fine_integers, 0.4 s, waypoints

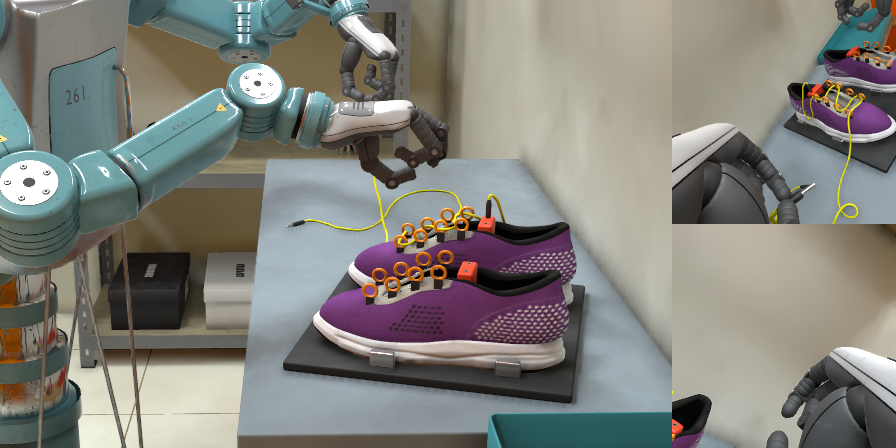R 629 -115 204, 55 28 -79, 82 1 57, 7, tips 17 31 107, 18 63 108, 6 43 74. L 473 243 205, -7 -20 -98, -94 35 0, 0, tips 18 -37 106, 19 -53 108, 7 -45 62. Base. Camera 839 -1374 555, -23 92 -31, 97 25 1
62857,-11450,20441,18595,20504,8930,720,1719,3095,10668,1760,6325,10833,650,4306,7374,47282,24322,20470,16958,-24349,1841,0,1767,-3706,10607,1889,-5293,10823,671,-4540,6244,0,0,0

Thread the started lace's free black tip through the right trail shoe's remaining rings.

62823,-11359,20444,18597,20508,8927,650,1728,3070,10672,1738,6330,10825,648,4308,7386,51430,20223,20470,19302,-23169,2683,0,1767,-4206,10407,1989,-4793,10523,671,-4545,6237,20,23,-2
